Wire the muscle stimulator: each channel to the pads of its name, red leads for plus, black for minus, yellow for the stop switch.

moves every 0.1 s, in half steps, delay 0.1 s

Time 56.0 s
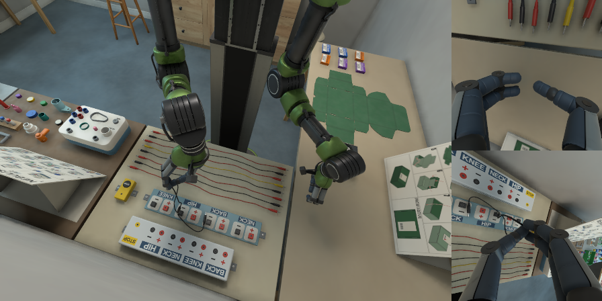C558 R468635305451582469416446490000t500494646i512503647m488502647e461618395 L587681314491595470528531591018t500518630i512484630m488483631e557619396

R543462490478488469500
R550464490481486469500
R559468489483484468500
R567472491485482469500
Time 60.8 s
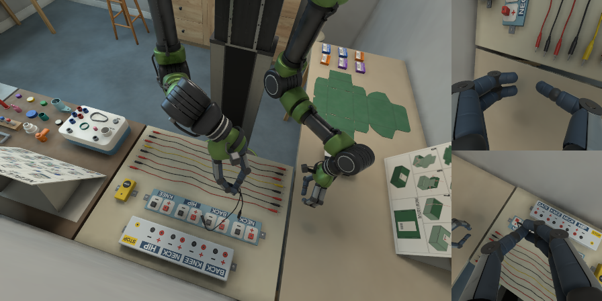C558 R509621298518582445405500469000t500494646i512502647m488502647e461618394 L578676309464580453508553584026t500522630i512479630m488479631e554619396

L466482483480496536500
L466482483478496537500
L466480483479494539500
L464482485479496539500
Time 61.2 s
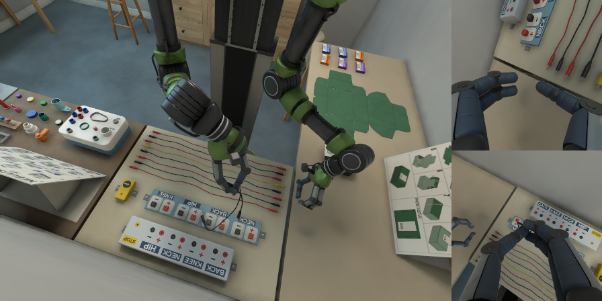C558 R509621298518582445405500469000t500494646i512502647m488502647e461618394 L571673306449565443493563577026t500522630i512479630m488479631e553619395

L466482483481496538500
L466482483481496538500
L466482483482496539500
L463482486483496541500
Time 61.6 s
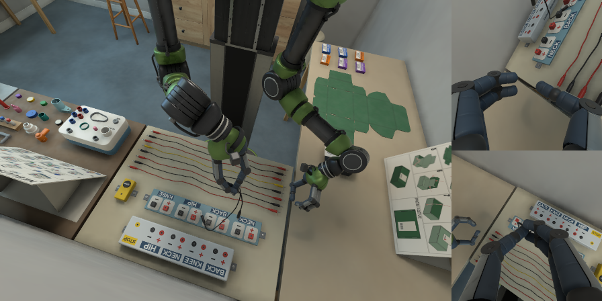C558 R509621298518582445405500469000t500494646i512502647m488502647e461618394 L565670302438545435476568570026t500522630i512479630m488479631e553619394

L458486489485498540500
L449490494486500542500
L441496499489502542500
L434498504492504543500
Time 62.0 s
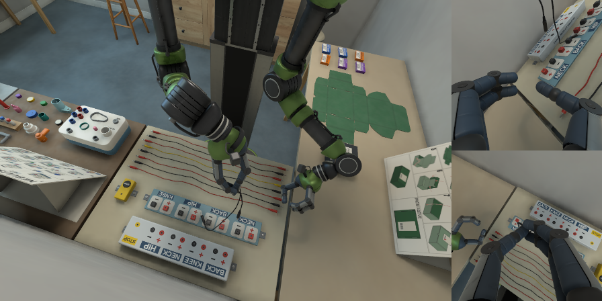C558 R509621298518582445405500469000t500494646i512502647m488502647e461618394 L559667300431526432461566564026t500522630i512479630m488479631e553619393

L430500506494506544500
L430500506494506544500
L430502506497508544500
L430500506499508543500
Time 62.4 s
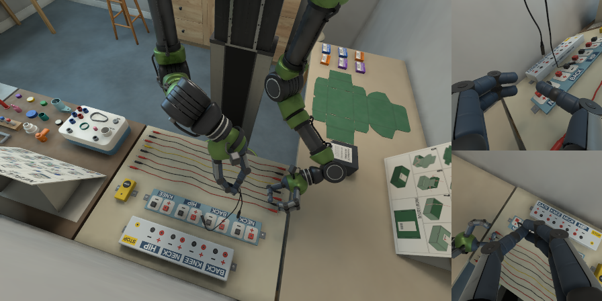C558 R509621298518582445405500469000t500494646i512502647m488502647e461618394 L547667300426504433446556563026t500522630i512479630m488479631e555619393

L431500503500508542500
L433502502502508541500
L438502492504510537500
L443502484505510535500
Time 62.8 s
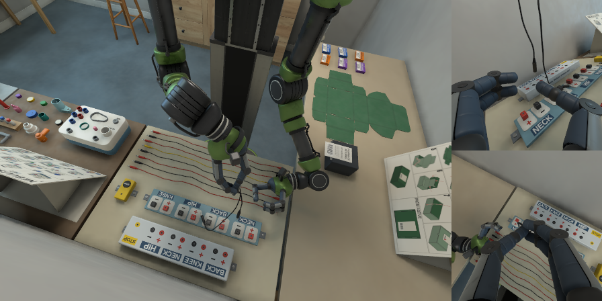C558 R509621298518582445405500469000t500494646i512502647m488502647e461618394 L534666301424483437436539566026t500522630i512479630m488479631e558620390

L456502478505508527500
L468502482504506521500
L482500490
hold
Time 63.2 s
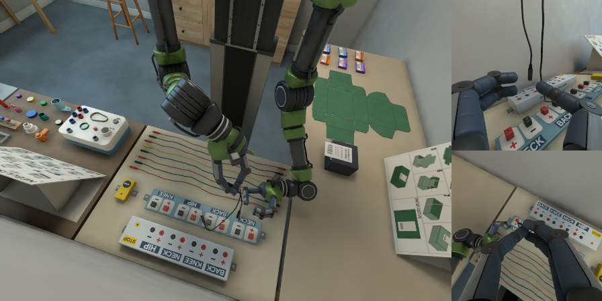C558 R509621298518582445405500469000t500494646i512502647m488502647e461618394 L526667297425472440434526570026t500522630i512479630m488479631e562620382

hold
hold
hold
L490492492507498489500t500496500i500504500m500504500
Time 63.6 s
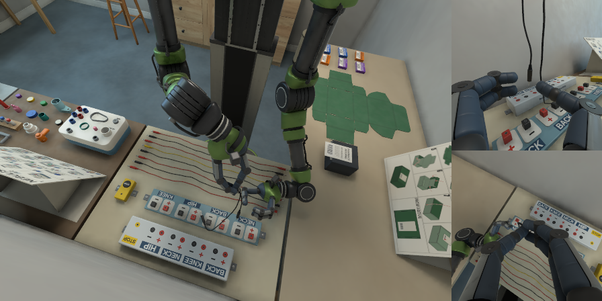C558 R509621298518582445405500469000t500494646i512502647m488502647e461618395 L526667297425472440434526570026t500522630i512479630m488479631e562620380

L480484484512498481500t500498499i500501500m500501500
L475478478513498483500t500496498i500503499m500503499
L474480481t500499500i500501500m500501500
L473488484t500498499m500502499
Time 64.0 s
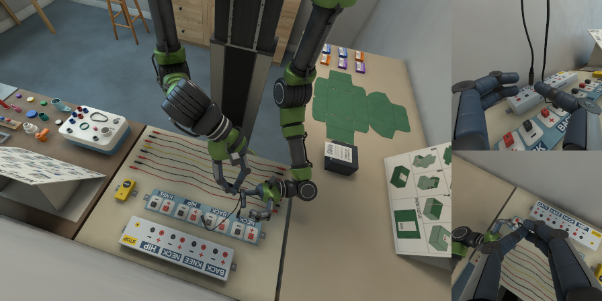C558 R509621298518582445405500469000t500494646i512502647m488502647e461618394 L523664294424482438435527571021t500519628i512481630m488482630e561620385

L473494486t500499501i500502500m500502500
L473496491t500499500i500501500m500501500
L475498494t500499501i500502501
L480498498t500499500i500501500m500501500
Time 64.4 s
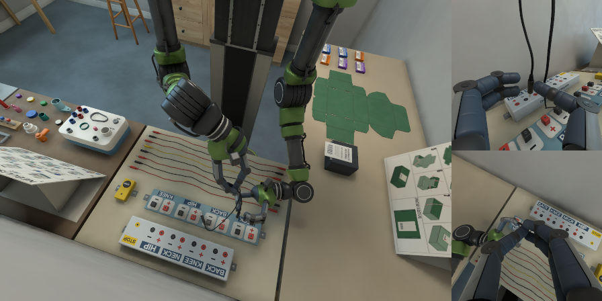C558 R509621298518582445405500469000t500494646i512502647m488502647e461618394 L518664291424482438435527571018t500518629i512482630m488483630e561620384

L487498499t500501500i500499500m500500501
Lt500500501i500501500
L497498502
Li500501500
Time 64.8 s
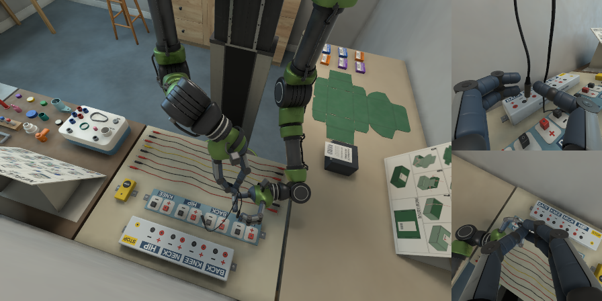C558 R509621298518582445405500469000t500494646i512502647m488502647e461618394 L516663291424482438435527571018t500518629i512483630m488483631e561620384

hold
hold
Lt500494499i500505500m500506499
hold
Li500505500m500505500
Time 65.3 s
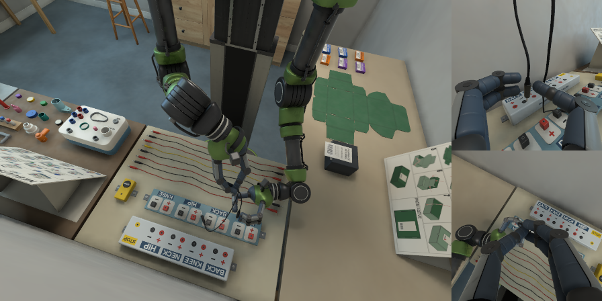C558 R509621298518582445405500469000t500494646i512502647m488502647e461618394 L516663291424482438435527571017t500517630i512484630m488483631e561620384

Lt500495500i500505500m500505500
Lt500500501i500505500m500505500
Lt500499499i500501499m500501499
Lt500495497i500504498m500504498
